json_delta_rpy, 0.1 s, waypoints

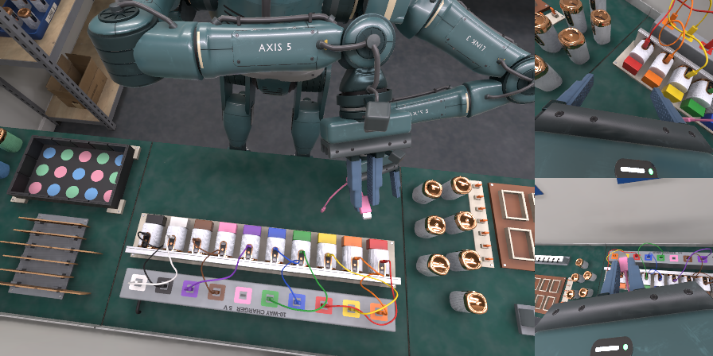R 468 188 410, 74 21 -64, 28 -96 0, 15. L 369 312 103, 70 35 -63, 45 -89 0, 100. Base. Camera 606 63 825, -34 -5 -94, -13 99 -1

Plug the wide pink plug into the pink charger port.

{"right": {"position": {"x": 1.2, "y": -15.9, "z": 0.0}, "rotation": {"roll": -0.1, "pitch": 0.4, "yaw": -3.6}, "grip": 0.00}, "left": {"position": {"x": 3.0, "y": -148.3, "z": -16.8}, "rotation": {"roll": 0.2, "pitch": 0.1, "yaw": -2.6}}, "base": {"forward": -0.3, "left": -0.2, "turn_left": 0.0}}
